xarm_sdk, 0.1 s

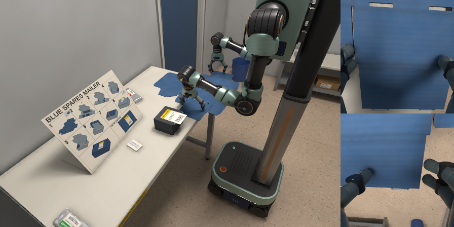R 390 -242 16, -11 0 -99, 99 0 -11, 70, tips 0 -44 144, 12 43 145, -12 43 145. L 369 190 21, -3 -26 -97, -100 1 2, 116, tips 0 67 145, 12 -66 146, -12 -66 147. Base. Camera -57 1030 750, 44 -63 -64, -84 -53 -6
right.set_servo_cartesian([390.1, -242.3, 16.2, -173.7, 0.1, 90.3])
right.set_gripper_position(471)
right.move_thumb(0.0, -44.1, 144.2)
right.move_index(11.5, 43.1, 145.0)
right.move_middle(-11.5, 42.8, 145.0)
left.set_servo_cartesian([368.6, 190.2, 20.6, 178.5, -14.9, -90.1])
left.set_gripper_position(781)
left.move_thumb(0.0, 67.3, 145.5)
left.move_index(11.5, -65.7, 146.5)
left.move_middle(-11.5, -65.7, 146.7)
base.move(0.0, 0.0, 0.0)

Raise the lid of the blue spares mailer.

right.set_servo_cartesian([396.5, -241.8, 20.4, -173.9, 0.2, 90.3])
right.set_gripper_position(474)
right.move_thumb(0.0, -44.2, 144.2)
right.move_index(11.5, 43.2, 145.0)
right.move_middle(-11.5, 43.2, 145.0)
left.set_servo_cartesian([366.2, 192.7, 35.9, 177.8, -14.9, -89.4])
left.set_gripper_position(768)
left.move_index(11.5, -66.1, 146.4)
left.move_middle(-11.5, -60.3, 148.2)
base.move(-0.1, 0.0, 0.0)
